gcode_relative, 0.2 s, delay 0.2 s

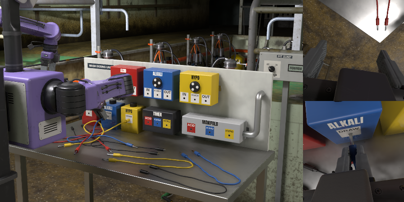R 627 56 76, 64 0 -77, 0 -100 0, 13. L 441 232 282, -6 13 -99, -91 -42 0, 94. Base. Camera -996 -1213 610, 83 51 -22, 52 -85 0

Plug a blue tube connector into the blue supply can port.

T1 G91 G1 X13.1 Y0.7 Z-0.4 A0.0 B0.0 C0.0 S0.0
M100 (base) -0.2 0.0 0.0
